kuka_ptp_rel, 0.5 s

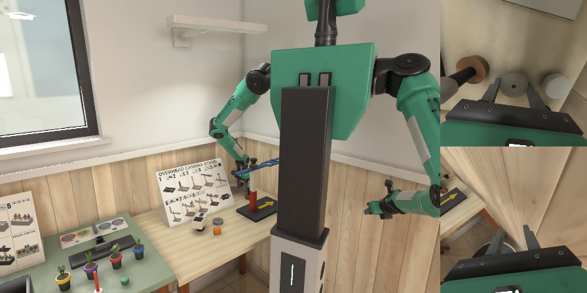R joints -47 21 -9 115 43 -18 137, 254 -203 167, 66 41 -64, 53 -85 0, 43. L joints 19 49 -55 57 66 -48 -18, 441 551 28, 0 0 -100, 35 94 0, 57. Torso joints 946. Base. Camera -974 -237 766, 80 54 -26, 56 -83 -3

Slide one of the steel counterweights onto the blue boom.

L: PTP_REL {A1 0.00, A2 8.59, A3 0.06, A4 24.53, A5 -6.79, A6 -9.60, A7 14.58}
L: GRIP(47.4)
